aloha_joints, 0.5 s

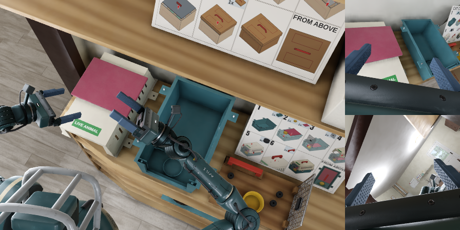R joints 78 41 -55 118 14 9 -46, 392 7 1427, 7 87 49, 71 31 -64, 110. L joints 30 65 9 138 -97 76 27, 407 236 1225, 73 -48 -49, -49 -86 10, 110. Torso joints 443. Base. Camera 85 -285 2248, 38 17 -91, 40 -92 0
[0.515, 1.138, 0.162, 2.413, -1.687, 1.328, 0.465, 1.00, 1.366, 0.723, -0.951, 2.056, 0.237, 0.165, -0.803, 1.00, 0.443, 0.000, 0.000, 0.000]

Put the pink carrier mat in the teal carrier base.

[0.516, 1.138, 0.161, 2.413, -1.686, 1.328, 0.465, 1.00, 1.321, 0.647, -1.102, 1.962, 0.797, -0.268, -1.197, 1.00, 0.443, 0.000, 0.000, 0.000]
